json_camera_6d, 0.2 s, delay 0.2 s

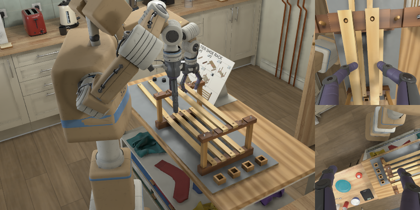R 56 -27 1237, 5 85 53, -6 -53 85, 126, tips 0 -74 146, 0 74 147. L 171 -84 1826, 6 84 53, 89 -28 35, 40, tips 0 28 146, 0 -28 147. Base. Camera 1161, -5 -85 -53
{"right": {"position": [0.056, -0.027, 1.237], "rotation": [-0.997, 0.072, -0.025, -0.060, -0.527, 0.848], "gripper": 0.126, "thumb": [0.000, -0.074, 0.146], "index": [0.000, 0.074, 0.147]}, "left": {"position": [0.171, -0.084, 1.826], "rotation": [-0.448, -0.455, 0.769, 0.892, -0.281, 0.354], "gripper": 0.040, "thumb": [0.000, 0.028, 0.146], "index": [0.000, -0.028, 0.147]}, "base": [0.000, 0.000, 0.000]}

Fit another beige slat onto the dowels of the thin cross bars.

{"right": {"position": [0.056, -0.027, 1.237], "rotation": [-0.997, 0.073, -0.024, -0.059, -0.527, 0.848], "gripper": 0.126, "thumb": [0.000, -0.074, 0.146], "index": [0.000, 0.074, 0.147]}, "left": {"position": [0.110, -0.124, 1.901], "rotation": [-0.439, -0.458, 0.773, 0.897, -0.269, 0.350], "gripper": 0.040, "thumb": [0.000, 0.029, 0.146], "index": [0.000, -0.028, 0.147]}, "base": [0.000, 0.000, 0.000]}
